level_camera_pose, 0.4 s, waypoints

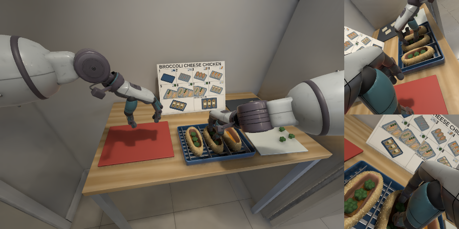R 192 446 438, -3 99 13, -18 -14 97, 13, tips 21 34 154, 24 79 156, 9 55 81. L -106 339 396, -1 100 -1, -90 -1 -43, 67, tips 22 -14 153, 30 -101 155, 6 -102 155. Base. Camera 1368, 0 61 79, 100 0 0
R548611359497599513482486597013t500500500i500500500m500500500 L474585349499600499410499457067t500500500i500500500m500500500 B500500500

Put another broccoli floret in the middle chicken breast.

R548610362493592538483461591018t500497500i499503500 L473585349499600499410499457068i500501500m500499500
